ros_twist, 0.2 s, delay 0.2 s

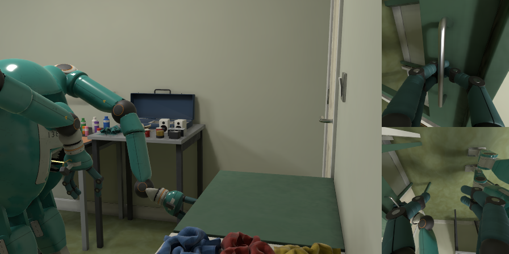R 325 -150 866, 9 23 -97, -100 1 -9, 60, tips 0 -39 145, 12 38 146, -12 38 146. L 648 63 735, 93 0 -37, 37 0 93, 0, tips 0 2 142, 12 -1 144, -12 -1 145. Base. Camera 991 -1284 1299, -27 95 -17, 96 27 -1

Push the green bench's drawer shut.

right_twist: {linear: {x: 0.000, y: 0.000, z: 0.000}, angular: {x: 0.00, y: 0.00, z: 0.00}}
right_gripper: {position: 0.060}
right_thumb: {thumb_x: 0.000, thumb_y: 0.000, thumb_z: 0.000}
right_index: {index_x: 0.000, index_y: 0.000, index_z: 0.000}
right_middle: {middle_x: 0.000, middle_y: 0.000, middle_z: 0.000}
left_twist: {linear: {x: 0.017, y: 0.000, z: -0.001}, angular: {x: 0.00, y: 0.00, z: 0.00}}
left_gripper: {position: 0.000}
left_thumb: {thumb_x: 0.000, thumb_y: 0.005, thumb_z: -0.002}
left_index: {index_x: 0.000, index_y: 0.000, index_z: 0.000}
left_middle: {middle_x: 0.000, middle_y: -0.009, middle_z: -0.001}
cmd_vel: {linear: {x: 0.000, y: 0.000}, angular: {z: 0.00}}
